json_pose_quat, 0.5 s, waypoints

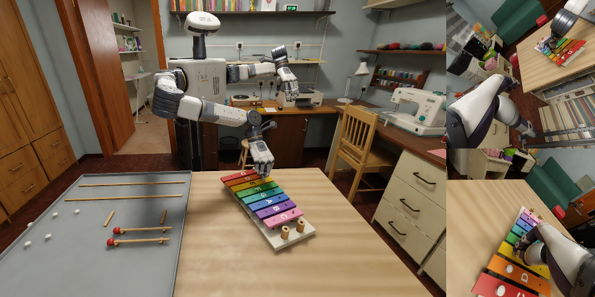R 605 -141 79, 1 0 -100, 93 -37 1, 0, tips 15 43 124, 24 49 125, 6 49 124, -10 40 63, -21 39 57. L 447 201 310, 0 0 -100, -88 48 0, 96, tips 15 12 123, 21 -106 124, 4 -106 125, -13 -107 122, -28 -104 102. Base. Camera 974 -717 533, -65 62 -45, 69 72 -1
{"right": {"position": [0.605, -0.141, 0.079], "rotation": [0.002, 0.827, 0.562, 0.004], "gripper": 0.000, "thumb": [0.015, 0.043, 0.124], "index": [0.024, 0.049, 0.125], "middle": [0.006, 0.049, 0.124], "ring": [-0.010, 0.040, 0.063], "little": [-0.021, 0.039, 0.057]}, "left": {"position": [0.447, 0.201, 0.310], "rotation": [0.002, -0.511, 0.860, -0.001], "gripper": 0.096, "thumb": [0.015, 0.012, 0.123], "index": [0.021, -0.106, 0.124], "middle": [0.004, -0.106, 0.125], "ring": [-0.013, -0.107, 0.122], "little": [-0.028, -0.104, 0.102]}, "base": [0.000, 0.000, 0.000]}

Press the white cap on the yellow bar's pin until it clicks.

{"right": {"position": [0.605, -0.143, 0.054], "rotation": [-0.001, 0.829, 0.559, 0.000], "thumb": [0.016, 0.050, 0.122], "index": [0.022, 0.047, 0.124], "middle": [0.006, 0.048, 0.124], "ring": [-0.010, 0.041, 0.060], "little": [-0.021, 0.040, 0.055]}, "left": {"position": [0.444, 0.201, 0.309], "rotation": [0.001, -0.511, 0.859, 0.000]}, "base": [0.000, 0.000, 0.001]}
